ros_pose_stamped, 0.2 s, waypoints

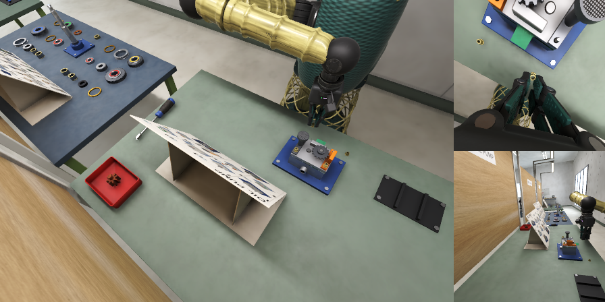R 584 2 91, 0 0 -100, 7 -100 0, 9. Base. Camera 1121 -19 674, -44 -29 -85, -43 90 -8
pose: {position: {x: 0.5838, y: 0.0021, z: 0.0915}, orientation: {x: -0.999, y: -0.035, z: -0.002, w: 0.002}}
gripper: {position: 0.0091}
base: {forward: 0.0000, left: 0.0000, turn_left: 0.000}

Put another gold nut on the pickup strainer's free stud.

pose: {position: {x: 0.6147, y: -0.0020, z: 0.1213}, orientation: {x: -0.999, y: -0.033, z: -0.002, w: 0.002}}
gripper: {position: 0.0003}
base: {forward: -0.0002, left: 0.0000, turn_left: 0.000}
